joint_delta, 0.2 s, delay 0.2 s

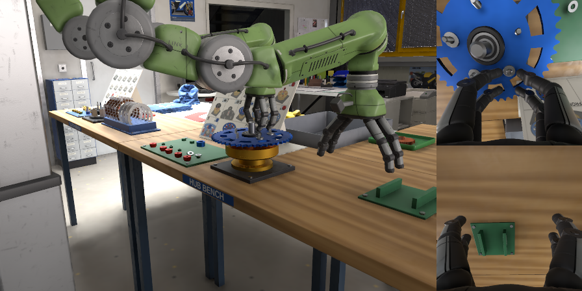R joints 28 -15 77 43 132 132 23, 459 -403 960, 0 -1 -100, 16 99 -1, 126, tips 19 -81 143, 18 80 143, -18 81 143, -18 -81 143. L joints -26 29 45 23 41 -121 -39, 586 -46 972, -1 1 -100, 28 96 0, 23, tips 18 19 146, 18 -19 146, -18 -19 146, -18 19 147. Torso joints 794. Base. Camera -272 -695 1183, 70 67 -25, 69 -72 -3

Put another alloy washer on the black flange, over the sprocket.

R500498501501499501500500t500499500i500501500m500500500r500500500 L535368690507565394620497t500499500i500501500m500501500r500499500 B500500500
